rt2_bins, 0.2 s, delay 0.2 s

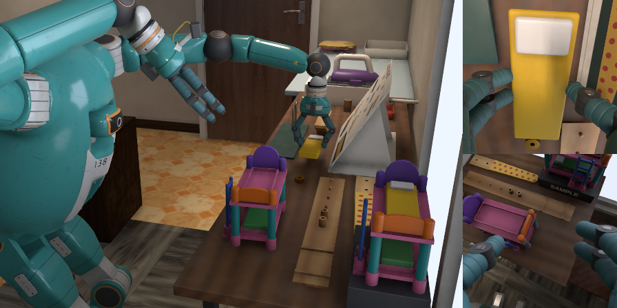R 458 -250 347, 61 22 -76, 30 -95 -3, 70, tips 0 -44 145, 12 43 147, -12 43 147. L 674 314 70, 0 -1 -100, 98 -21 0, 50, tips 0 34 145, 12 -33 146, -12 -33 146. Base. Camera 611 -1115 599, -12 92 -37, 99 13 -1

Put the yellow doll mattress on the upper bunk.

0 128 128 128 128 128 128 113 128 128 128 128 128 128 128 128 128 128 128 135 123 124 128 186 128 128 128 128 128 128 128 128 128 128 128 128
